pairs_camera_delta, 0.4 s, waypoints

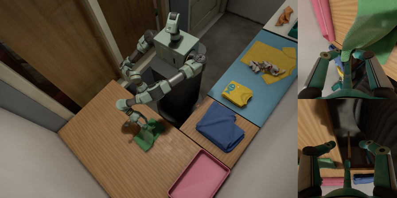R -22 -32 1548, 34 59 74, 92 -36 -14, 67, tips 0 -42 147, 36 21 147, -36 21 147. L -22 201 1339, 70 66 26, -60 35 72, 4, tips 0 10 147, 5 -10 143, -7 -4 147. Base. Camera 2204, -16 -45 -88

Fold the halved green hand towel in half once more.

R: position x=-1 y=-5 z=+3 rotation rx=+0.1 ry=+0.0 rz=+0.8 grip=+1 thumb thumb_x=+0 thumb_y=+0 thumb_z=+0 index index_x=+0 index_y=+0 index_z=+0 middle middle_x=+0 middle_y=+0 middle_z=+0 | L: position x=+23 y=-9 z=+24 rotation rx=-0.6 ry=+0.9 rz=-0.3 grip=+26 thumb thumb_x=+0 thumb_y=-28 thumb_z=-19 index index_x=-22 index_y=+20 index_z=-21 middle middle_x=+33 middle_y=+19 middle_z=-31 | base forward=+0 left=+0 turn_left=+0.0
